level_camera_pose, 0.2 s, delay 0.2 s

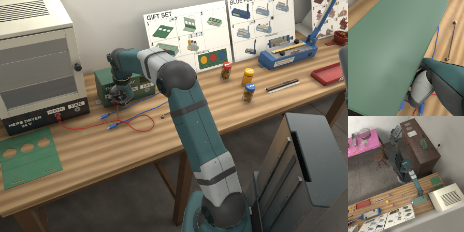R -194 827 889, -61 78 -12, 74 62 26, 0, tips 16 36 106, 19 56 108, 7 45 63. Base. Camera 858, 4 70 71, 100 -6 0
R452707472439578488574562526000t500500500i500500500m500500500 B500500500

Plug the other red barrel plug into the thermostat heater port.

R452706472439578488574562526000t504517490i504482488
